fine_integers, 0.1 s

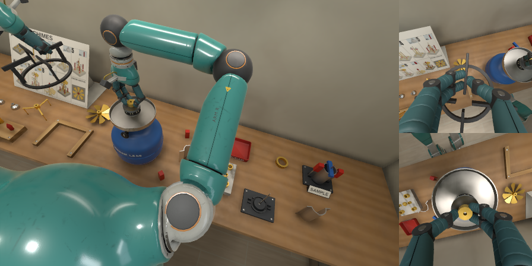R 440 1 1012, 1 1 -100, 41 91 1, 16, tips 0 -20 145, 12 14 147, -12 13 147. L 493 258 1129, 41 -23 -89, -49 -87 -1, 0, tips 0 8 145, 12 -7 146, -12 -7 146. Camera -41 -218 1502, 62 -4 -79, 9 -99 11
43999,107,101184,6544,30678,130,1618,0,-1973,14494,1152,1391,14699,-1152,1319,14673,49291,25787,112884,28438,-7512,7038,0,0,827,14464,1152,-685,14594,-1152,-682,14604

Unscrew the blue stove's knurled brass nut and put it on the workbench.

43804,-17,101284,-1073,31371,145,173,0,-894,14100,1151,134,14280,-1152,343,14340,49183,25736,112987,28465,-7521,6984,0,0,-2389,12346,1152,2110,12983,-1151,2701,12111
